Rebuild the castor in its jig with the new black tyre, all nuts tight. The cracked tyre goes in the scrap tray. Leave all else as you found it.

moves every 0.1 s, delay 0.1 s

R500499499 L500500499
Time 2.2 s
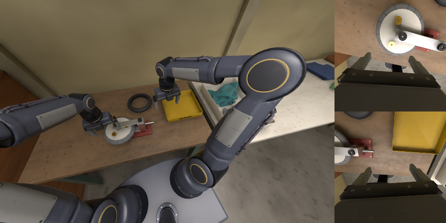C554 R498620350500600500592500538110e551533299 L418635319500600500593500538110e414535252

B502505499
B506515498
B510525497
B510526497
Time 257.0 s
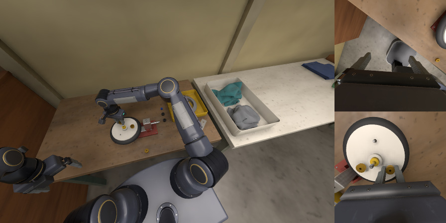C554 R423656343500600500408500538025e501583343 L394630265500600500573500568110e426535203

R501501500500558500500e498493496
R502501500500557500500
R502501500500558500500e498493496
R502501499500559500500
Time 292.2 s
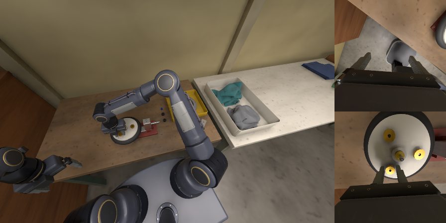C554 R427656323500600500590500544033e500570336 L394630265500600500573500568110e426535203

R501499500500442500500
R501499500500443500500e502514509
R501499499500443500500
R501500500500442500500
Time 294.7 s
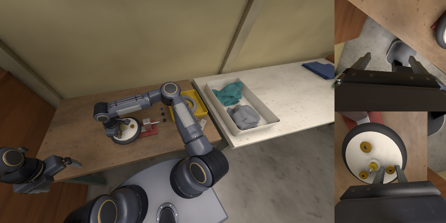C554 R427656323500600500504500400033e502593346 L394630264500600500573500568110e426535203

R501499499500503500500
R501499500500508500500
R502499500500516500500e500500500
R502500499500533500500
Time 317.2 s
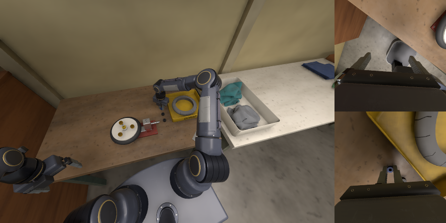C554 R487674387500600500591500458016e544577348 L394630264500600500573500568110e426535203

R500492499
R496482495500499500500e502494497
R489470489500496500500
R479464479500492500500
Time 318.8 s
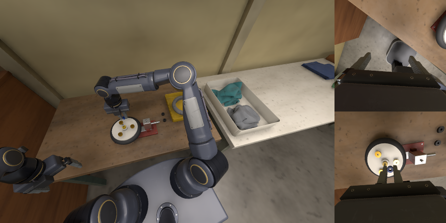C554 R433633336501600500598499522016e510562335 L394630265500600500573500568110e426535203

R493510492
R499511498
hold
hold
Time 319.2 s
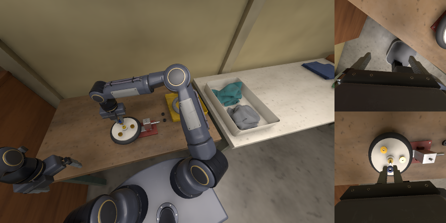C554 R431637334500600500597500524016e508564335 L394630265500600500573500568110e426535203

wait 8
R502499499
hold
hold
R501500500
hold
R501502500
R502505499
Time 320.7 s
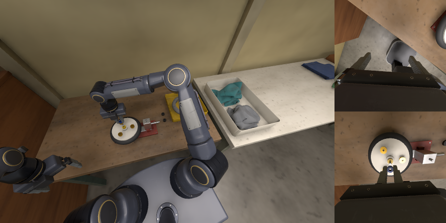C554 R431637334500600500597500524016e508564335 L394630265500600500573500568110e426535203

R502511499
R502515500
R501513500
R501509500
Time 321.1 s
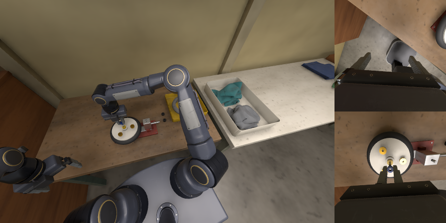C554 R431642335500600500597500524016e507566336 L394630265500600500573500568110e426535203

R501507499
R501506499e499505503
Re500504503
hold
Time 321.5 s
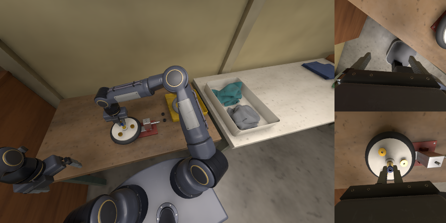C554 R431645334500600500597500524016e507567337 L394630265500600500573500568110e426535203

hold
R501500500
hold
hold
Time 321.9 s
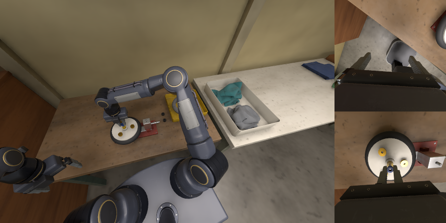C554 R431646335500600500597500524016e507567337 L394630264500600500573500568110e426535203

hold
R502503499
R502507499
R501510499
R501511499
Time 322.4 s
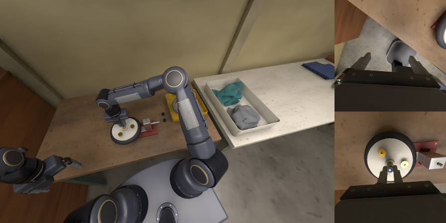C554 R431648335500600500597500524016e507568337 L394630264500600500573500568110e426535203

R501509499
R502506500
R502503500
hold
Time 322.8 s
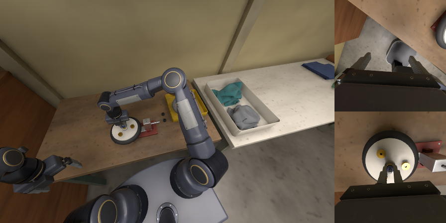C554 R431651334500600500597500524016e506569338 L394630264500600500573500568110e426535203

hold
hold
hold
R501501499501500500536
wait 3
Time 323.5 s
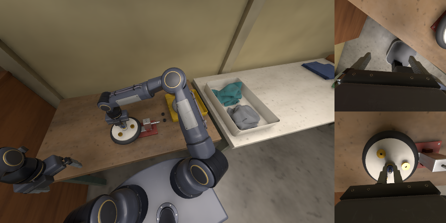C554 R431651334500600501597500524020e506569338 L394630265500600500573500568110e426535203

hold
R501499500
hold
hold
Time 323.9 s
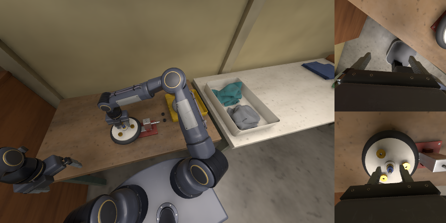C554 R431652334500600501597500524052e506569338 L394630265500600500573500568110e426535203

R501494500
R501485500
R505477499
R511471499500501500500e514488498
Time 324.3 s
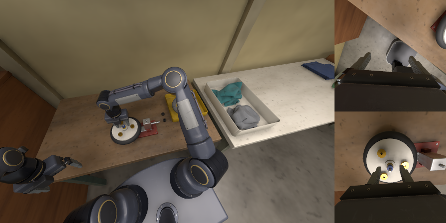C554 R432647334500600501597500524052e507566337 L394630264500600500573500568110e426535203

R523473501500504500500
R540480502499507500500
R553489502499510500500
R560498503500511500500e552480494
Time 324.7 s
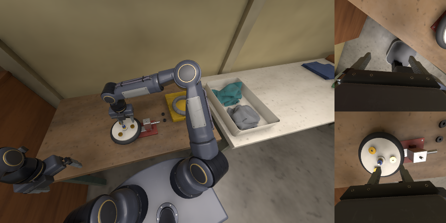C554 R447638335500600500599500515052e522558336 L394630264500600500573500568110e426535203

R562505503500511500500e553483492
R564509503500511500500e552485488
R561510502500511500500e548485483
R562511502500512499500e545486478
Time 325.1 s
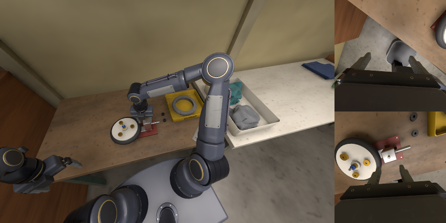C554 R473641337499600501600501498052e544551330 L394630265500600500573500568110e426535203

R562512503500511499500e542486475
R563512503500511500500e539486470
R562512503500511500500e535486467
R561512502499511500500e529488466
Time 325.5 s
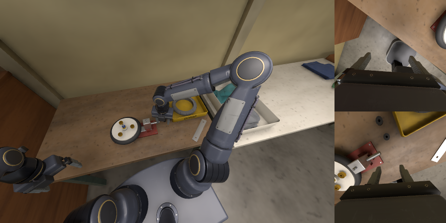C554 R495646338500600501599501484052e558546321 L393630265500600500573500568110e425535203

R563512502499512499500e524488464
R563512503500512499500e518489465
R562512503501511500500e513490467
R561511502500511500500
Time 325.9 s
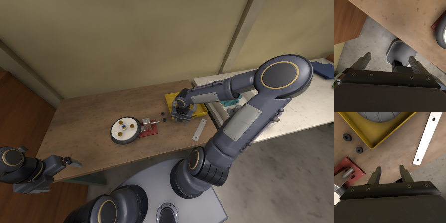C554 R524652340500600500594501466052e569540303 L393630265500600500573500568110e425535203

R562513502500511499500
R561516503500511499500
R551520503500509500500
R541525502500508500500
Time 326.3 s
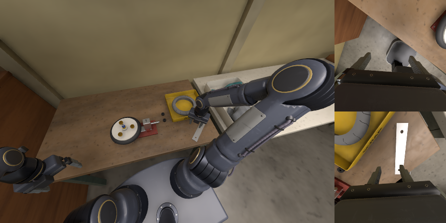C553 R549659341499600500588500452052e573540298 L393630265500600500573500568110e425535203

R524524501500505499500
R511520500
R502511500
R499505500
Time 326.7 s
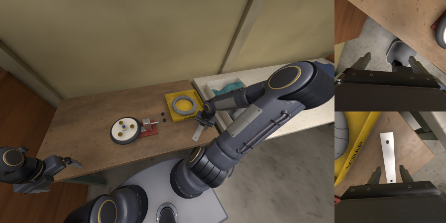C554 R555667341500600500585500448052e576544303 L393630265500600500573500568110e425535203

hold
hold
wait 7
R499500499
hold
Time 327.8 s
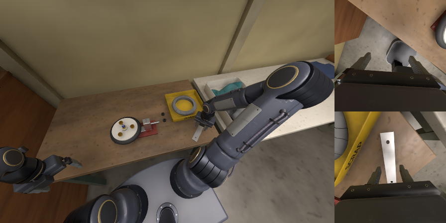C554 R555668341500600500585500448052e576544303 L393630265500600500573500568110e425535203

hold
hold
R500504499
R500510499e507508507
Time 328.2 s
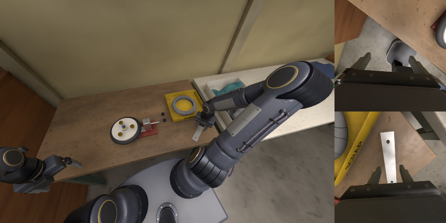C554 R555669341500600500585500448052e576544304 L393630265500600500573500568110e425535203

R499513500e507510510
R500513500e505509511
R500510500
R500507499
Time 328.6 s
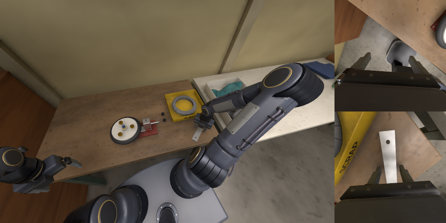C554 R555674341500600500585500448052e579548308 L393630265500600500573500568110e425535203

hold
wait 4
R500500500500500500460
R500500500500500500460
R500499499500500500460
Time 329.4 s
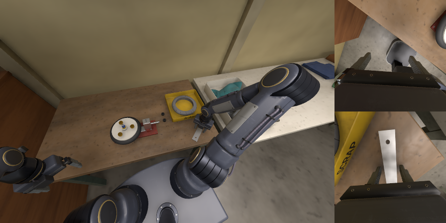C554 R555675341500600500585500448052e579549309 L393630265500600500573500568110e425535203

R500499499
R500499499501500500461
hold
R500497500
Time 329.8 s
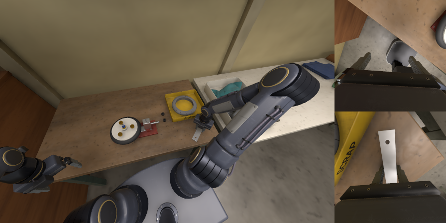C554 R555675341500600500585500448035e579548309 L393630265500600500573500568110e425535203

R500492499500500500500
R496481499500497500500
R488468499500492500500
R473460499500483500500
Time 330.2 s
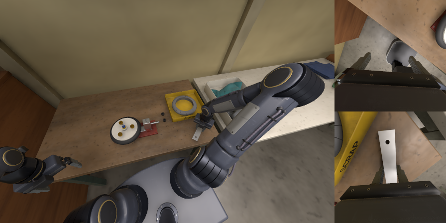C554 R554671341500600500586500449035e578546306 L393630265500600500573500568110e425535203

R457461498500473500500
R444466498500464500500
R438473498499461500500
R434478499499459501500e497509524
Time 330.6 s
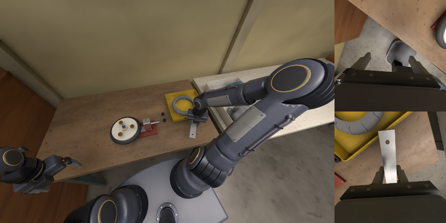C553 R538655341501600501599499483035e571539299 L394630265500600500573500568110e425535203

R434482499500458501500e496514535
R434484498500458501500e490517541
R433483498500458500500e481520546
R434484498500458500500e474522546
